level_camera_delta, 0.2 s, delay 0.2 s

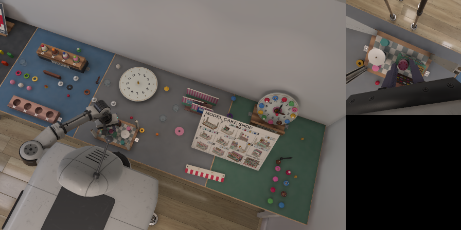R -286 1557 494, 5 98 -17, -96 0 -27, 31. Base. Camera 1643, 3 94 35, 100 -3 0

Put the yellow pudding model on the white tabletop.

R500492500500500500504 B500500500
